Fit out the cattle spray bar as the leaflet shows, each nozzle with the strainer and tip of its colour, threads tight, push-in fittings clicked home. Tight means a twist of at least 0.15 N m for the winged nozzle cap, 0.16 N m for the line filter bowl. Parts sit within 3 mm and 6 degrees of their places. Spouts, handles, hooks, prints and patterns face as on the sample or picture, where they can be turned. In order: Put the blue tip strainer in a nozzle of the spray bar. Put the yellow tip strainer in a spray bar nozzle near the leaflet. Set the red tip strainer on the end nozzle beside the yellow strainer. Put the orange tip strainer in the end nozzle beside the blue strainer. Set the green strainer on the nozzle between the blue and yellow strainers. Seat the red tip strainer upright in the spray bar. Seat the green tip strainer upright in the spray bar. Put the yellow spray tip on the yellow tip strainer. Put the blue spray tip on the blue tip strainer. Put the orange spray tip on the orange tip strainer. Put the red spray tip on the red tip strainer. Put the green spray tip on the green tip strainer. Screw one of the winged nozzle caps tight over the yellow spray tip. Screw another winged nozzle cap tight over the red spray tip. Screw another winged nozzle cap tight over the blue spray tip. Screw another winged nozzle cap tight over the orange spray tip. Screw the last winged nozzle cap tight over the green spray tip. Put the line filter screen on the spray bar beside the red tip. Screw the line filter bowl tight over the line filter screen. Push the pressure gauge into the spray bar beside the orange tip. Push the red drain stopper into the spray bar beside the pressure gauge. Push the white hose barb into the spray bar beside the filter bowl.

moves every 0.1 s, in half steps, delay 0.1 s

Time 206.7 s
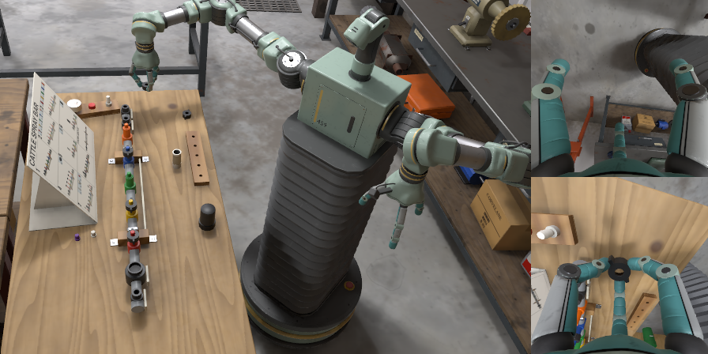C545 R428789643500600500600500496028t500478646i519511646m481511646e490724675 L609736459500600500420500561142t500582647i571459647m429459647e677693471

R490464410500456500500
R490472408498456500500
R491476406498456500500
R491484406500456500500
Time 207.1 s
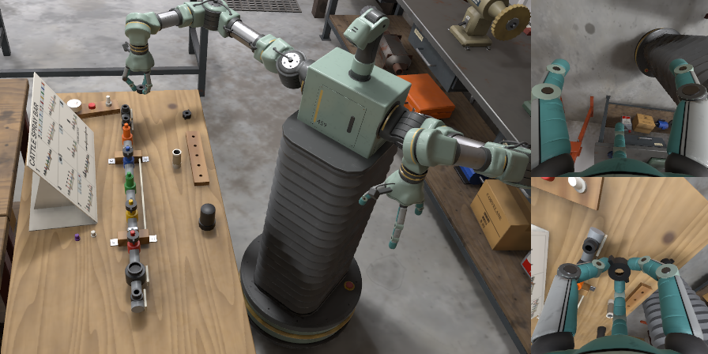C545 R426783627500600500597500523028t500478646i519511646m481511646e483726668 L609736459500600500420500561142t500582647i571459647m429459647e677693471

R491488404500456500500
R491492404500456500500
R490492402498456500500
R491494404500456500500
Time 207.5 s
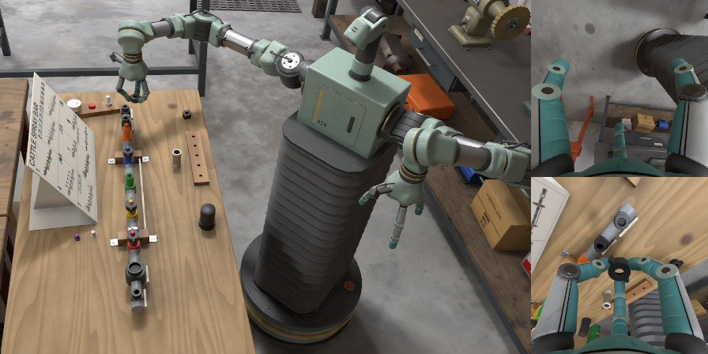C545 R424781610501600500587500549028t500478646i519511646m481511646e475734657 L609736459500600500420500561142t500582647i571459647m429459647e677693471

R491496404500456500500
R492504410500456502500
R493512422500460502500
R497520449500470502500i487493494m512491494e485504458
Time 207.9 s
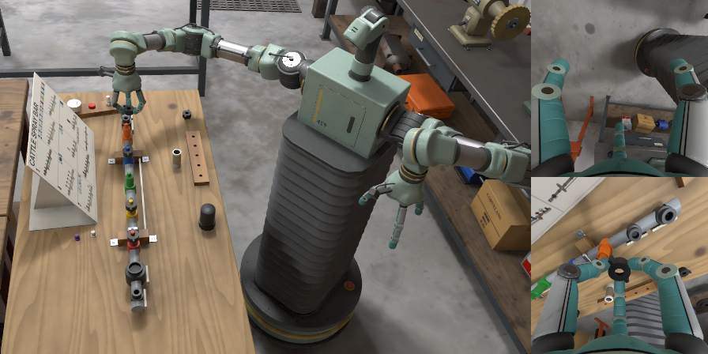C545 R421781593501600500571500570028t500478646i519511646m481511646e468739643 L609736459500600500420500561142t500582647i571459647m429459647e677693471

R499522478498482500500
R501514496
R503506503498498500500
hold
